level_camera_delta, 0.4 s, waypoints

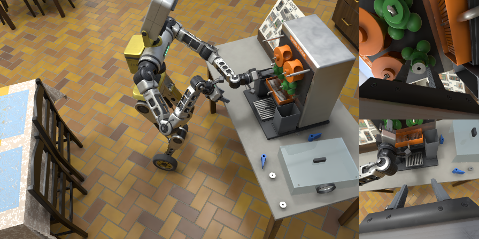R 87 1201 1030, 61 76 21, 32 0 -95, 60. L 359 1253 1226, 97 0 24, -14 80 58, 42. Base. Camera 1538, -10 80 60, 99 12 0

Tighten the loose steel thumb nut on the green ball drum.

R500500500 L500501501397500475500
